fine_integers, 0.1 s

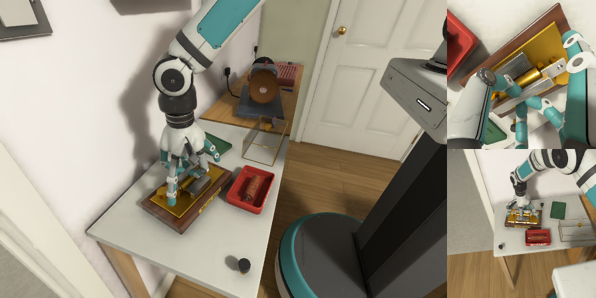R 635 241 74, -2 -1 -100, 95 -30 -1, 11, tips 0 -14 132, 90 -29 145, 8 11 133, -8 11 132, -89 -29 145. Camera 446 606 443, 20 -78 -59, -96 -27 2
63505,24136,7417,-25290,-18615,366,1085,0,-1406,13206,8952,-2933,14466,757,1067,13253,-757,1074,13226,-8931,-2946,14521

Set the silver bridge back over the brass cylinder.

63501,24177,6950,-25292,-18613,354,0,0,-780,12752,9007,-2966,14492,573,542,12905,-638,598,12954,-8891,-2944,14538
